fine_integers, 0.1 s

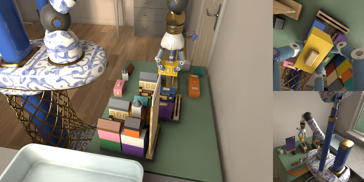R 515 -48 214, 0 0 -100, -16 -99 0, 48, tips 0 -38 146, 25 15 145, -25 16 145. Base. Camera 434 -728 649, -7 76 -65, 100 8 -1
51463,-4770,21354,31289,-2595,-39,4802,0,-3780,14645,2475,1522,14532,-2466,1560,14550,0,0,0

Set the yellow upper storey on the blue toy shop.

51485,-4839,21005,31337,-2609,-59,3304,0,-2699,14393,2318,800,14363,-2349,909,14405,-10,-6,0
